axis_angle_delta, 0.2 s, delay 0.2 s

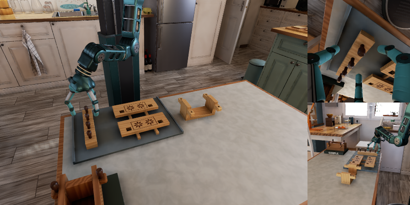R 262 -396 72, 21 -8 -97, 31 95 -1, 99, tips 0 -58 152, 50 29 152, -50 29 152. Base. Camera 899 -566 534, -62 53 -57, 64 77 2

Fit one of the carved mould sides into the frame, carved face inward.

position: 0.1 0.0 -0.3; rotation: -0.96 0.14 -0.24 0.3; gripper: 9.9; thumb: 0.0 0.0 0.0; index: 0.0 0.0 0.0; middle: 0.0 0.0 0.0
base: 0.0 0.0 0.0
